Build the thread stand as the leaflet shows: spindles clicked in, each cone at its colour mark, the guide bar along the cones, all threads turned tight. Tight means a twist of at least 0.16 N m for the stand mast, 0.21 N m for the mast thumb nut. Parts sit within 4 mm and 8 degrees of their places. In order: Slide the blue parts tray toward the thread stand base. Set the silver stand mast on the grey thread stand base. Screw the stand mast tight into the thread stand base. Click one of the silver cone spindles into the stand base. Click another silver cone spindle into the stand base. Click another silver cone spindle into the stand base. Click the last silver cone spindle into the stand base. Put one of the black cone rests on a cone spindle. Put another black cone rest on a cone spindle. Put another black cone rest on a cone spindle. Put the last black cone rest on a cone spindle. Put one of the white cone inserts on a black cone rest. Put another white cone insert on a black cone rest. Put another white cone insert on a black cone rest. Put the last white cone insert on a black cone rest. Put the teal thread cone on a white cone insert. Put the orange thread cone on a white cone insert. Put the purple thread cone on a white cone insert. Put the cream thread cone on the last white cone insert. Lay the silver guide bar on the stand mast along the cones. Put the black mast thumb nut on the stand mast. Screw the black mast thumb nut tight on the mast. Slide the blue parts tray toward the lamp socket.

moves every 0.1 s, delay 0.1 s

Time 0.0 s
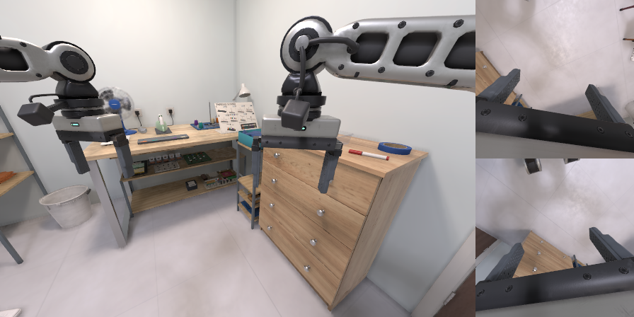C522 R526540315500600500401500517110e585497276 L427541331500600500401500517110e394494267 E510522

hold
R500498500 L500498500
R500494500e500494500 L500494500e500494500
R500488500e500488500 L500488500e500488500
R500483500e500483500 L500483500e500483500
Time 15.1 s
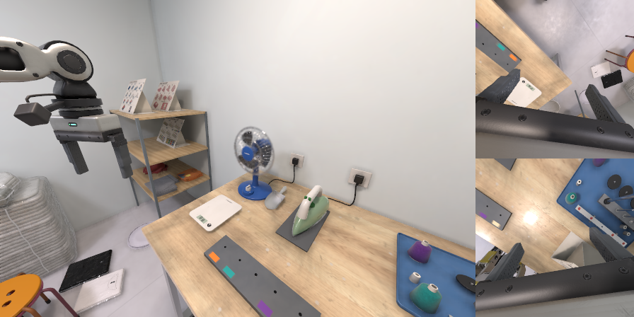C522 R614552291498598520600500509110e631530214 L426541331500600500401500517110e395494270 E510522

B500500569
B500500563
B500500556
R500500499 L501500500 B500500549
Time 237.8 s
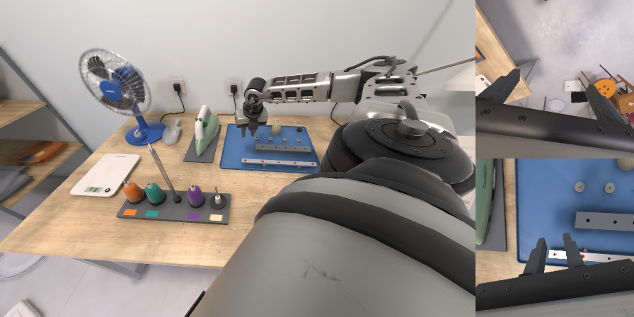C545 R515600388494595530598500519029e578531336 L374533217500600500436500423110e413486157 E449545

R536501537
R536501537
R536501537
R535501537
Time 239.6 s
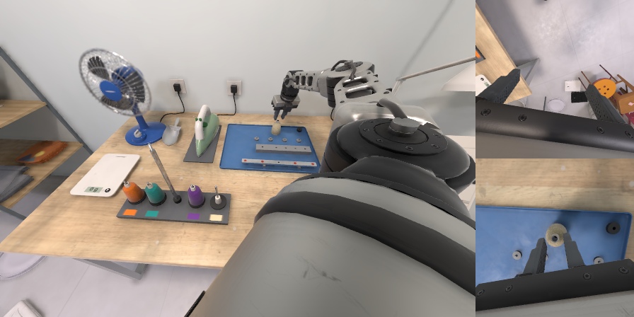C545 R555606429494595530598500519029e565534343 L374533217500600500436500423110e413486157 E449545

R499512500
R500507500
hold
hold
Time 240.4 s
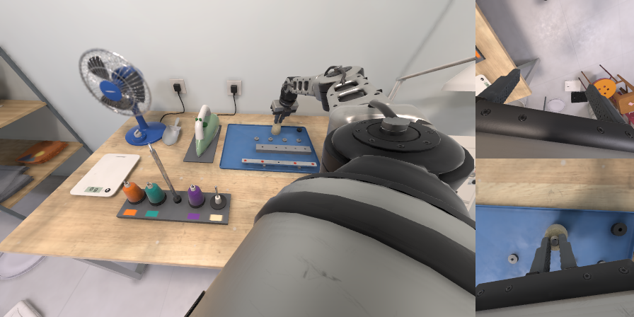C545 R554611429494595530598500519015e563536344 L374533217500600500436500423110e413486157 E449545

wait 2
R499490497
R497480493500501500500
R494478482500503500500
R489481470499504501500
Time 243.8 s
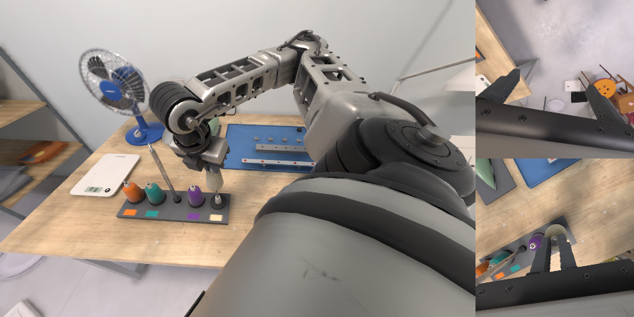C545 R485580322510595529595499467014e537522349 L374533217500600500436500423110e413486157 E449545

R500509500
R500513500
R500515500
R500521500
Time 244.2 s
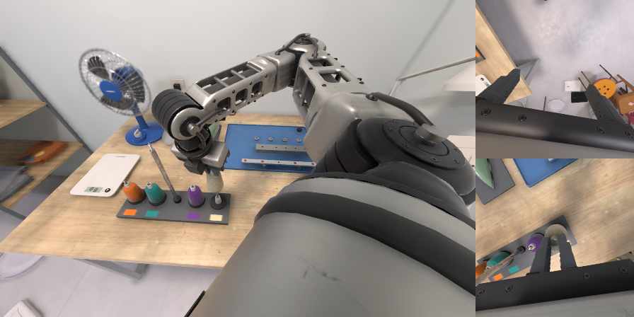C545 R485583322511595529595499467014e537524349 L374533217500600500436500423110e413486157 E449545

R500527500
R500530501
R500531500
R500528500e496509500
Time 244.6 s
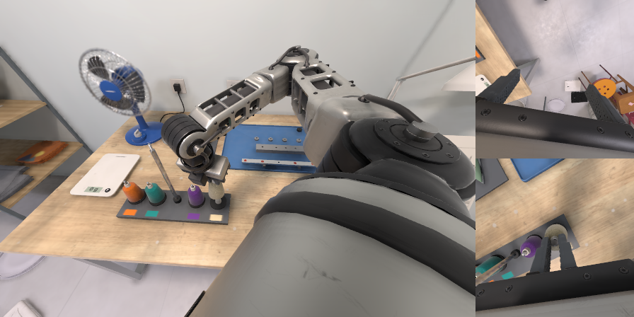C545 R485595322511595529595499467014e535529350 L374533217500600500436500423110e413486157 E449545

R500523500
R500514499
hold
R500500500
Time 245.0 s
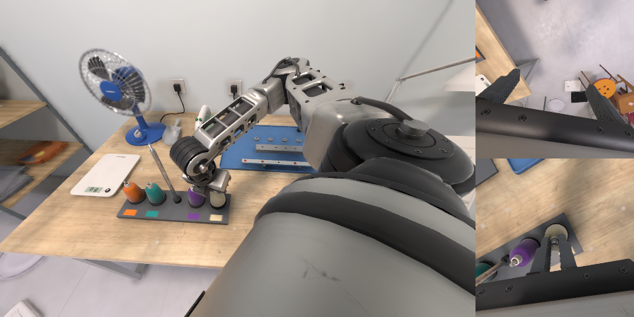C545 R485605322511595529595499467014e534533349 L374533217500600500436500423110e413486157 E449545

hold
hold
R500500501500500500511
hold
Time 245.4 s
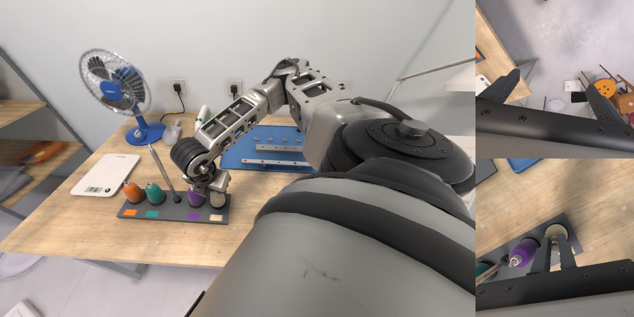C545 R485605322510595529595499467014e534534349 L374533217500600500436500423110e413486157 E449545

R500500500
hold
hold
hold
R503492503500496500500
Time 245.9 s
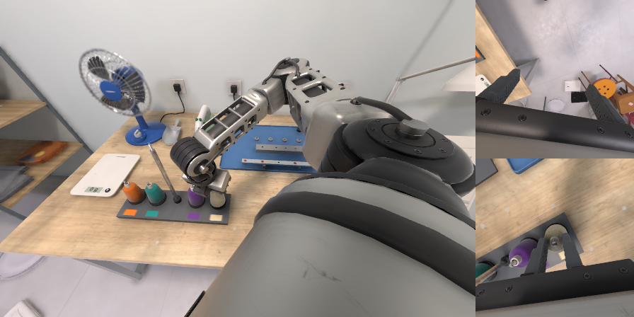C545 R485605322510595529595500467025e534534349 L374533217500600500436500423110e413486157 E449545

R507485507499492501500
R511484511498488501500
R515487514497484500500
R516490515497482500500
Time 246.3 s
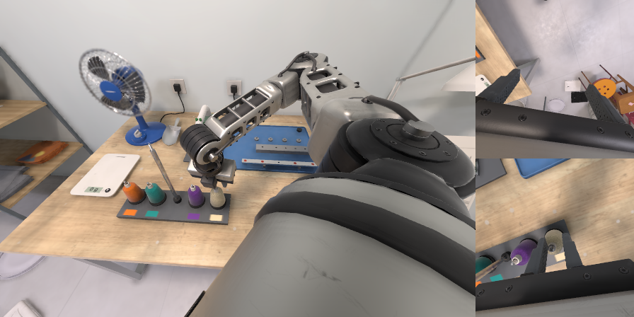C545 R489599325505596528598500481025e542531349 L374533217500600500436500423110e413486157 E449545

R516493515497482500500
R517496515497481500500
R517498515497481500500
R516501515497482500500
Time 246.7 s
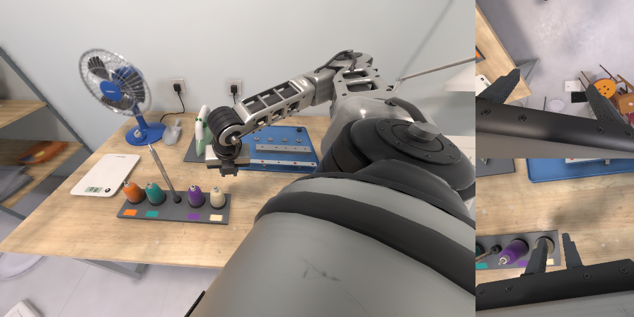C545 R496597332498597524600500510025e562529344 L374533217500600500436500423110e413486157 E449545

R516504515497482499503
R517506515497481499500
R517508514497481499500
R517509514497481498500
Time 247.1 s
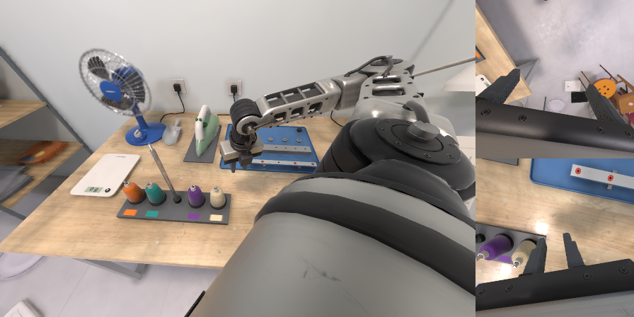C545 R504598338493598517593500537028e577530337 L374533217500600500436500423110e413486157 E449545

R517510515497481498500
R517511515498481498500
R517511514498482498500
R517511514498482498500e510503489
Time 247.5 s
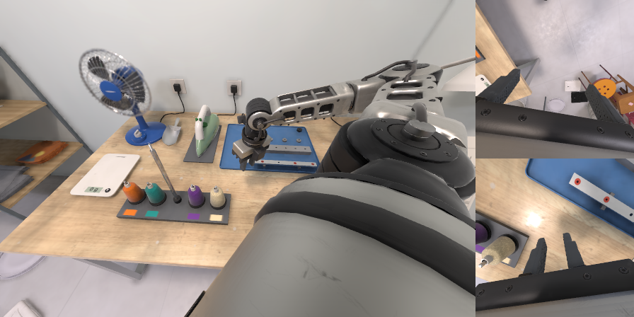C545 R511603345491599511579500562028e585531330 L374533217500600500436500423110e413486157 E449545

R518511515498481498500
R518511515498481498500
R518511515498481497503
R519511516498481497500
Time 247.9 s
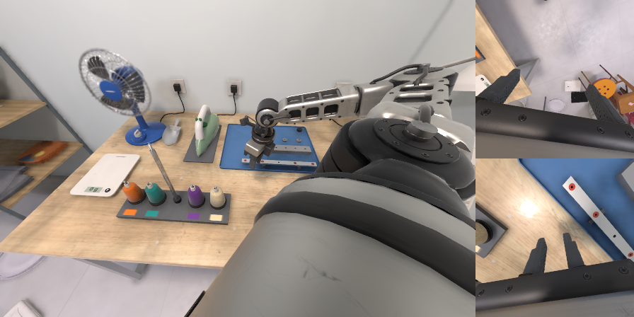C545 R519608351492600505558500581028e588531327 L374533217500600500436500423110e413486157 E449545

R520511517499481497500
R522512518499482497500
R523512520499482497500
R526511522499482497500
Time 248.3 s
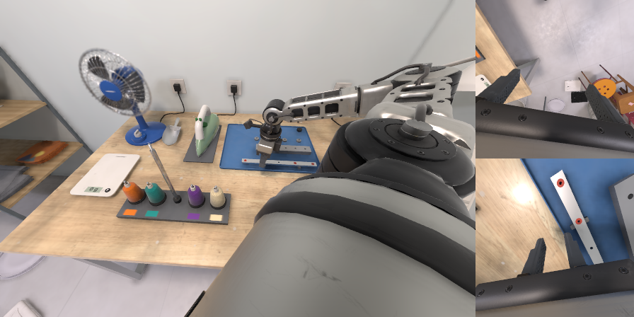C545 R530614360496600501530500595031e589531326 L374533217500600500436500423110e413486157 E449545

R527511523500483497500
R523509521500486498500
R518507516500490498500
R510503509500495499500
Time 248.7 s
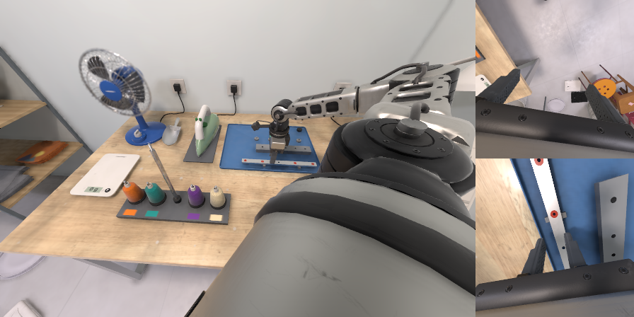C545 R540618369500600500509500600031e589530326 L374533217500600500436500423110e413486157 E449545

Re500503498
hold
hold
R500508499
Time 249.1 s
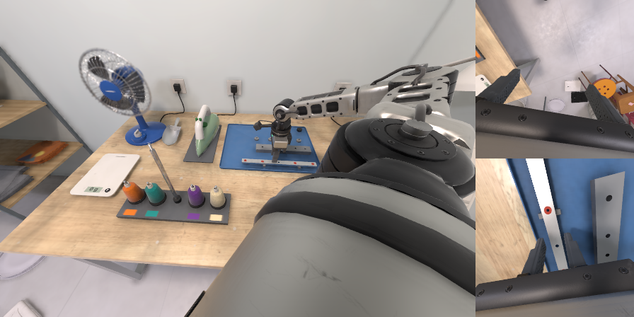C545 R541618370500600500508500600031e589531326 L374533217500600500436500423110e413486157 E449545

R499515499
R499518500
R500516500
R500509499
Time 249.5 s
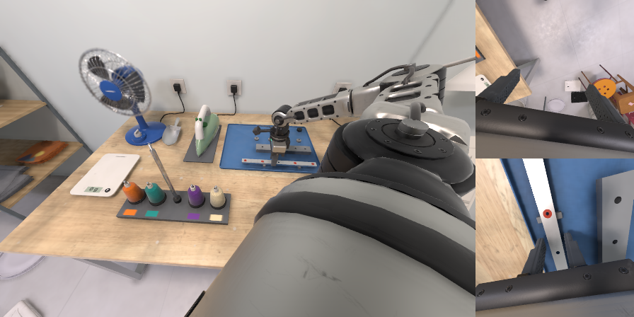C545 R540624370500600500508500600031e587531328 L374533217500600500436500423110e413486157 E449545

hold
hold
R500500501500500500468
hold
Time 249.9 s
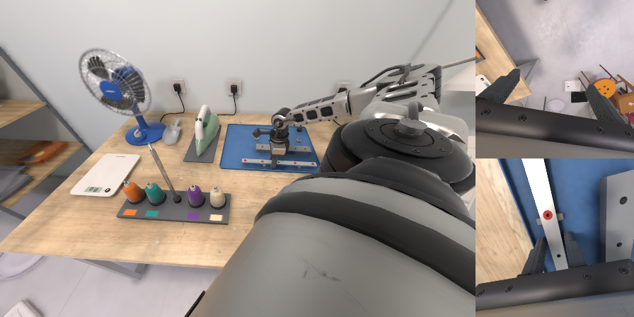C545 R541625369500600500508500600029e586531329 L374533217500600500436500423110e413486157 E449545

R500500500
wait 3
R497489498500499500500
R493476496
R486465492500498500500
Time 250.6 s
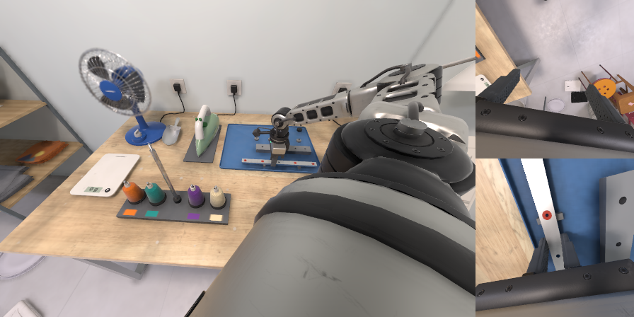C545 R540624369500600500508500600021e587531328 L374533217500600500436500423110e413486157 E449545

R481459488500497500500
R478457487500497500500
R477456487500497500500e500502499
R475457486500497499500e496503504
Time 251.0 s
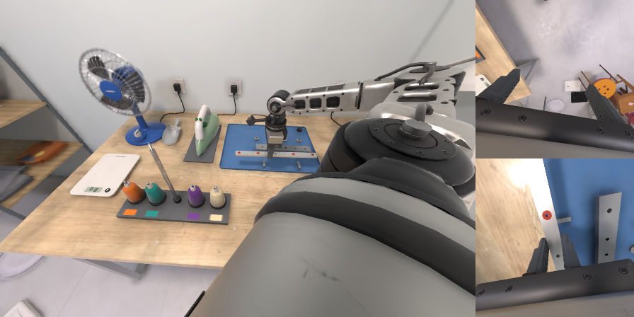C545 R532607365500600500504500600021e590531326 L374533217500600500436500423110e413486157 E449545

R473458484499497500500
R471461482499497500500
R468464481500497500500
R465467480500496500500
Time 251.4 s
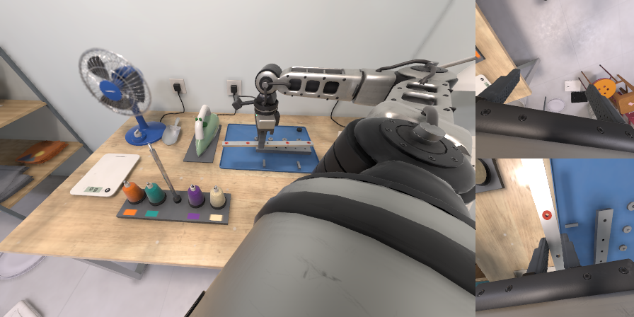C545 R521588358500600500500500600021e587531328 L374533217500600500436500423110e413486157 E449545

R464469479499496500500
R463470479500496500500
R463471478500496500500
R463472478500497500500
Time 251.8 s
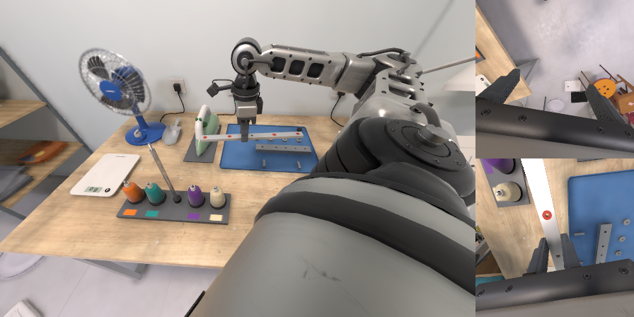C545 R505574349500600500494500600021e576528337 L374533217500600500436500423110e413486157 E449545

R462472478500497500500e461482517
R462471478499496500500
R463471478500496500500
R462475477500497500500
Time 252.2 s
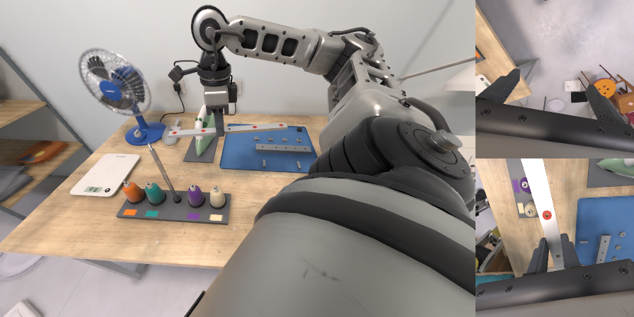C545 R488561339501600500488500599021e558521345 L374533217500600500436500423110e413486157 E449545

R460478476500497500500
R458485476500497501500
R457494475500497501500
R458505475500497500500
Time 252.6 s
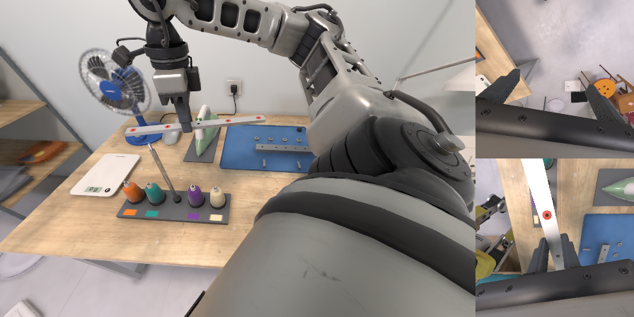C545 R471552329500600500484500599021e538514348 L374533217500600500436500423110e413486157 E449545

R461511477e458494494
R470513483500499501500
R480510489500499501500
R491506494
